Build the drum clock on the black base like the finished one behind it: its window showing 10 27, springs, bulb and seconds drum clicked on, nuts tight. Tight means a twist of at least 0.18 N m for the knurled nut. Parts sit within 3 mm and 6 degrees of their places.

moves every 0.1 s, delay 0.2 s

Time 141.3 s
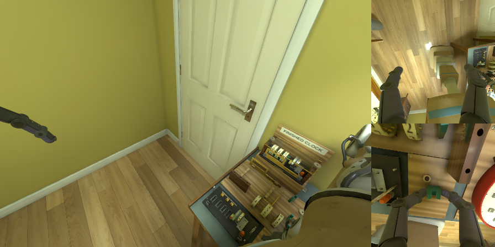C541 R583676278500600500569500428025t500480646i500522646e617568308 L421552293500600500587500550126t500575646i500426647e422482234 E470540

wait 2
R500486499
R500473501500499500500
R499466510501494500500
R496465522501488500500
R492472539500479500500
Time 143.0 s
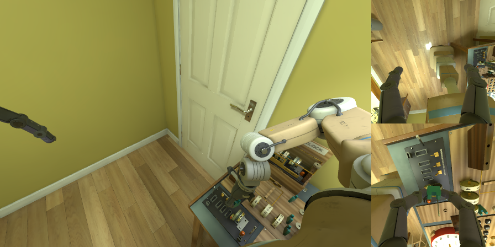C541 R549658316501600500583499556024t500481646i500522646e593562329 L421552293500600500587500550126t500575646i500426647e423482233 E470540

R497527500
R500516498
R500505498501500501500
hold
R500498499
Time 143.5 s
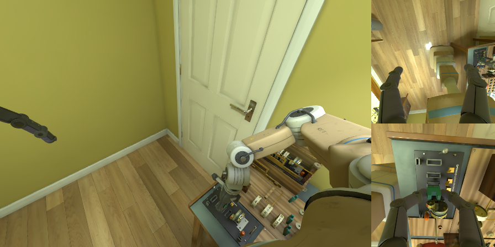C541 R546670317501600500577499563024t500481646i500522646e589569329 L421552293500600500587500550126t500575646i500426647e422482233 E470540

hold
R499499499498500499500
R499499499497500497500
R499501499
R499503499
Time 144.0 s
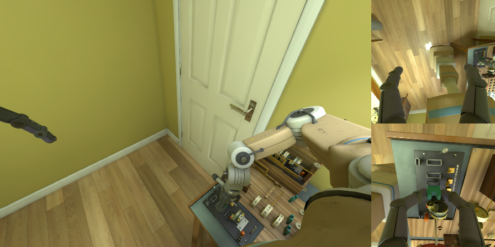C541 R546670317501600499577500564024t500481646i500522646e587569329 L421552293500600500587500550126t500575646i500426647e422482233 E470540

R500504498
R500505498
R500505499
R500504499
R500504499
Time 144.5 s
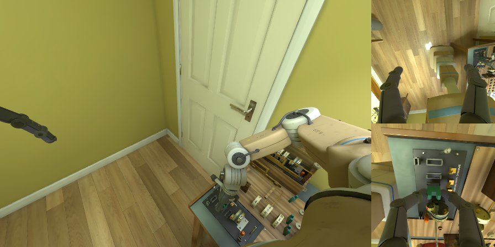C541 R546673317503600498577499564024t500481646i500522646e586571329 L421552293500600500587500550126t500575646i500426647e422482233 E470540

R500504499
R500504498
R500502498
R500500499
hold
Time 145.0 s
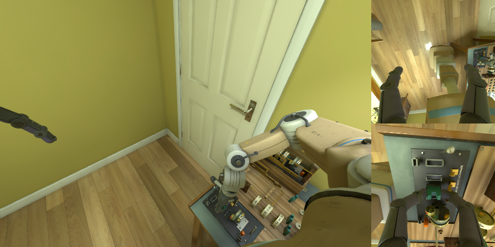C541 R546676317503600498577499564024t500481646i500522646e586572328 L421552293500600500587500550126t500575646i500426647e423482233 E470540

hold
Rt500508497i500488496
Rt500501500i500498500
Rt500498500i500502500
Rt500496500i500504500
Rt500496500i500504500
hold
Rt500497500i500501500
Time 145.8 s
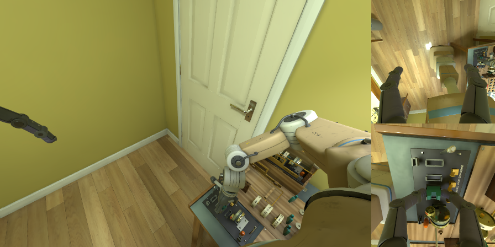C541 R546676317503600498577499563032t500477646i500525646e586572328 L421552293500600500587500550126t500575646i500426647e423482233 E470540

Rt500497500
Ri500501500
hold
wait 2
R499486499
R500474499500501500500
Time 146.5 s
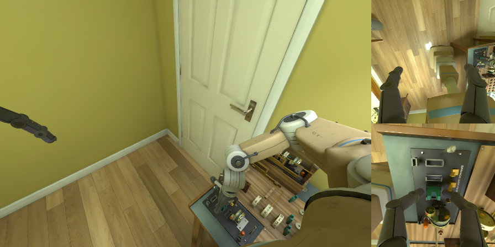C541 R546676317503600498577499564038t500473646i500527646e586572328 L421552293500600500587500550126t500575646i500426647e422482233 E470540

R505469499501506500500
R511471500501514500500t500498500i500502500
R521481501502526500500
R530493502503536500500t500498500
R535498502504542501500
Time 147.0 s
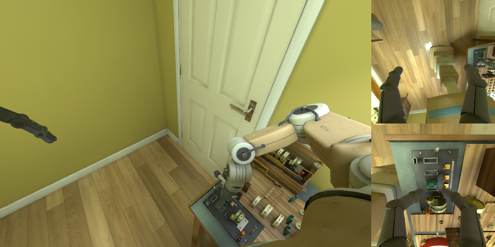C541 R549663318502600499586499551039t500472646i500528646e594565328 L421552293500600500587500550126t500575646i500426647e423482233 E470540

R537499502504545502500
R537499502504546503500
R538498503503546504500
R537498503503546504500
R537498503503546504500
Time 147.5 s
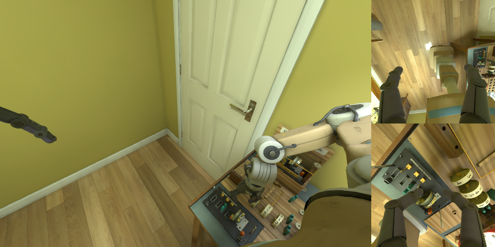C541 R568663320500600505596501473042t500470646i500529646e613558317 L421552293500600500587500550126t500575646i500426647e422482233 E470540

R537499503503545505500
R537499503503545506500
R538498503503546506500
R538498502502546506500
R538498502502546507500
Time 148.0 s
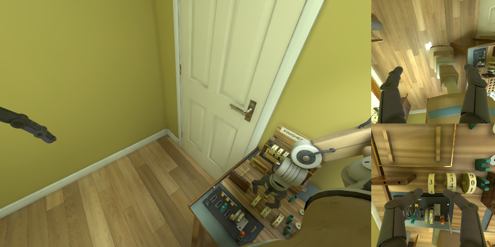C541 R588663323497599511542511410042t500470646i500529646e624548305 L421552293500600500587500550126t500575646i500426647e422482233 E470540

R537498503502545508500
R537498503502545509500e507491487 Le502501501
R538499503501546509500e506493489
R537499502501545510500e504494492
R537498501501544510500e504495493
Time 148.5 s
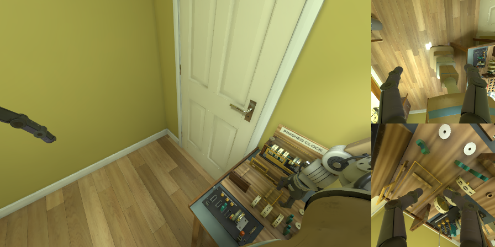C541 R609663325495598517458513410042t500470646i500529646e629541298 L420552293500600500587500550126t500575646i500426647e422482233 E470540

R533498502500540509500
R528501502500535508500
R518508501500523505500
R509513500501512503500
R503509499501505501500
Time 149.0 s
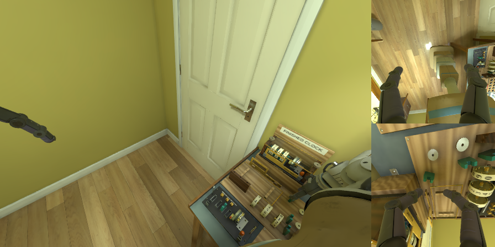C541 R626664327493597522408502461042t500470646i500529646e629541298 L420552293500600500587500550126t500575646i500426647e422482234 E470540

hold
R499498498500500500500
hold
hold
R500508499
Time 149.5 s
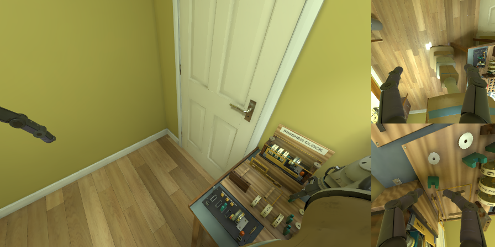C541 R628667327492597523405500468042t500470646i500529646e628543299 L420552293500600500587500550126t500575646i500426647e422482233 E470540

R500516499
R500519499
R500518499
R500511498
hold
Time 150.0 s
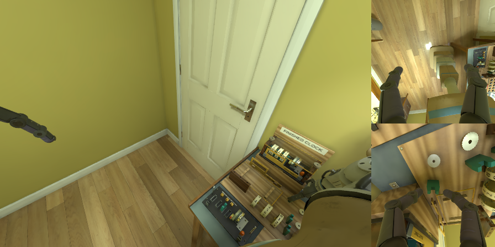C541 R628674327492597523405500468042t500470646i500529646e625551304 L420552293500600500587500550126t500575646i500426647e422482233 E470540

hold
Rt500505500i500495500
hold
Rt500505500
Rt500505500i500495500
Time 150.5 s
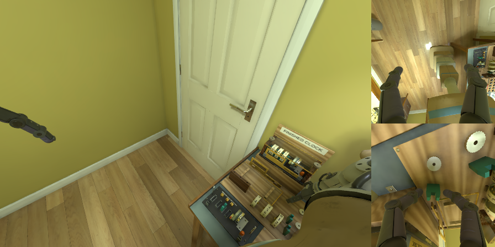C541 R628676327492597523405500468037t500473646i500527646e624552304 L420552293500600500587500550126t500575646i500426647e422482233 E470540

Rt500505500i500496500
Rt500505500i500496500
Rt500502499
Rt500506498i500490497
Rt500510496i500482494
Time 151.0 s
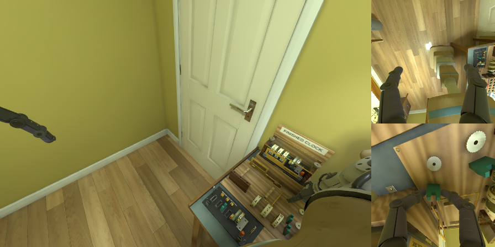C541 R628676327492597523405500468027t500479646i500523647e624552304 L420552293500600500587500550126t500575646i500426647e422482233 E470540

Rt500512495i500480492
Rt500513495
Ri500481493
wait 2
R500486499
R498473499
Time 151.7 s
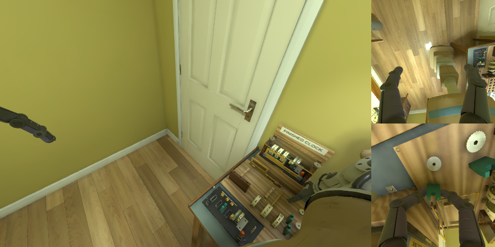C541 R628676327492597523405500468024t500480645i500521646e624552304 L420552293500600500587500550126t500575646i500426647e422482233 E470540

R489465497500498500500
R478463495500496500500e510467482 Le501501502
R463472492500495500500
R449484489500493500500
R440492489500492500500
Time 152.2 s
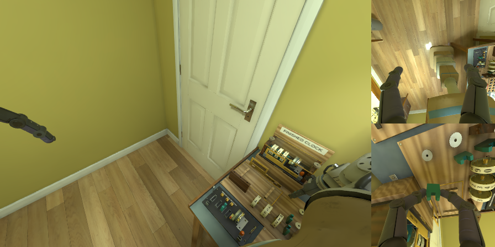C541 R619661325492597522407501464024t500480645i500521646e629538297 L420552293500600500587500550126t500575646i500426647e422482234 E470540

R438495488500492501500
R438495487500492501500
R437495486500491500500
R438495487500491500500
R439496487499492501500
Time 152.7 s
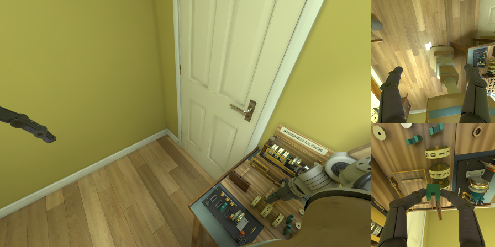C541 R586658319488597521414501450024t500480645i500521646e627543301 L420552293500600500587500550126t500575646i500426647e422482234 E470540

R439497487499492501500
R442499489500492500500
R453510490501494500500e465535528
R465522492501495500500
R481528495500497500500
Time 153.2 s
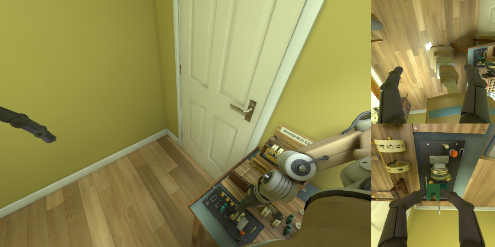C541 R554661313485597519422500437024t500480645i500521646e614561315 L421552293500600500587500550126t500575646i500426647e422482233 E470540

R493526497
R499515498
hold
hold
hold
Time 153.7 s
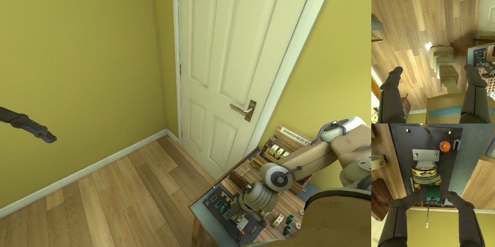C541 R550670312484597519423500436024t500480645i500521646e607569317 L421552293500600500587500550126t500575646i500426647e422482233 E470540

R500499499
R500500499498500499500
R500501499
R500502500499500499500
R500504499
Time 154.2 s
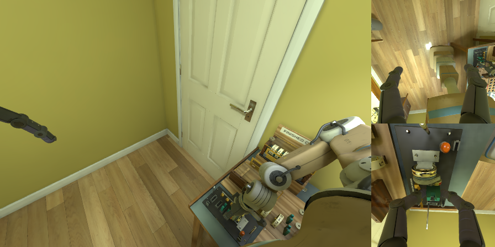C541 R550670312485597517423499436024t500480645i500521646e607569318 L421552293500600500587500550126t500575646i500426647e422482233 E470540

R500504499
R500504498
R500504498
R500505499
R500505499
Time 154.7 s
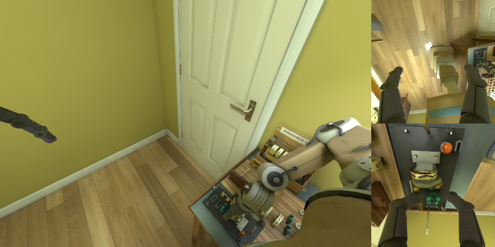C541 R550673312486598516423499436024t500480645i500521646e606571317 L421552293500600500587500550126t500575646i500426647e422482233 E470540

R500504499
R500498498
hold
hold
hold
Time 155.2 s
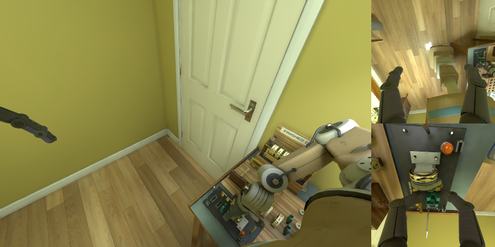C541 R551674312486598516423500436024t500480645i500521646e606572317 L421552293500600500587500550126t500575646i500426647e422482234 E470540

hold
hold
R500496499
R500494499
hold
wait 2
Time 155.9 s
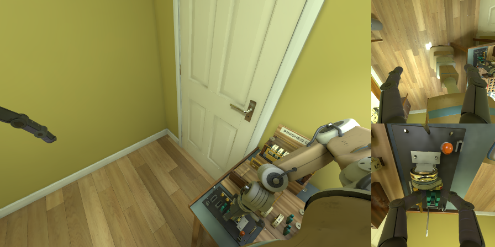C541 R550673312486598516423499436024t500480645i500521646e606571317 L421552293500600500587500550126t500575646i500426647e422482233 E470540

hold
R499499499
R499501499
R500503499
R500504499
R500504499
R500504499
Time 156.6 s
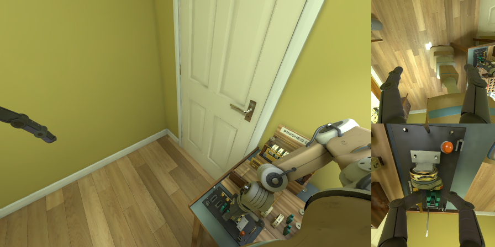C541 R550674312486598516423500436024t500480645i500521646e606572317 L421552293500600500587500550126t500575646i500426647e422482233 E470540

R500503498
hold
R500498499
hold
hold
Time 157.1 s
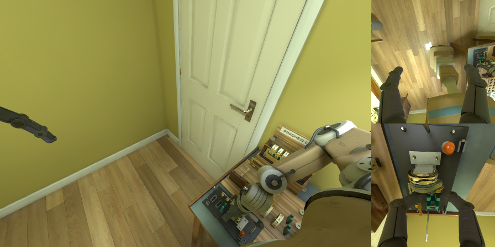C541 R550676313486598516423500436024t500480645i500521646e605572317 L421552293500600500587500550126t500575646i500426647e422482234 E470540

hold
hold
hold
Rt500506498i500490497
Rt500499500i500499500
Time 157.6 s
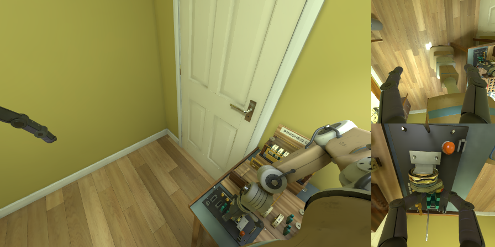C541 R550676313486598516423499436026t500479645i500521646e605572317 L421552293500600500587500550126t500575646i500426647e422482234 E470540

Rt500498500i500502500
Rt500496500i500504500
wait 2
R499499498t500498500i500502500
hold
Rt500498500
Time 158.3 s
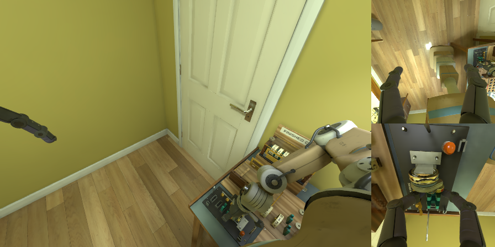C541 R550676313486598516423500436033t500475645i500525646e605572317 L421552293500600500587500550126t500575646i500426647e422482233 E470540

Ri500501500
hold
hold
hold
R500488499
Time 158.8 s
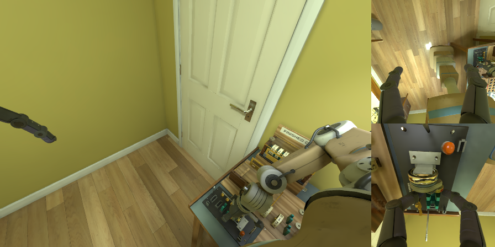C541 R550676312486598516423500436037t500473645i500527646e605573317 L421552293500600500587500550126t500575646i500426647e422482233 E470540

R501477499500501500500
R507472499499504500500
R515472498498509500500t500504500i500496500
R529480497496519501500
R543491496493527501500i500496500
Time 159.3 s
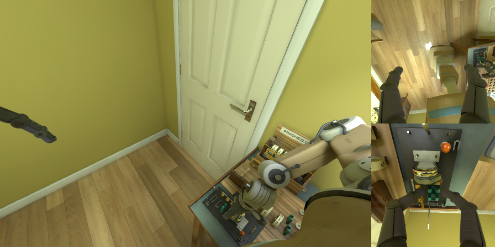C541 R552667312486598516421499439037t500473645i500527646e610566317 L421552293500600500587500550126t500575646i500426647e422482233 E470540

R552497495492532501500t500504500i500496500
R556498495493535501500i500496500
R558498496493537500500t500502500i500496499
R557498496493536499500t500511496i500482493
R558498496493537499500t500504499i500493498
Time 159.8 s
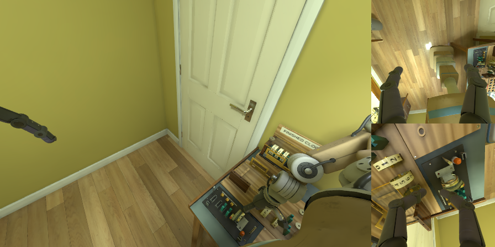C541 R581663311492599509400493498024t500479645i500520646e624550306 L421552293500600500587500550126t500575646i500426647e422482234 E470540

R556498496494536498500t500513495i500481492
R553498496495534497500t500495503i500509504
R545499495497528498500
R530504497498519498500
R517508498499511499500
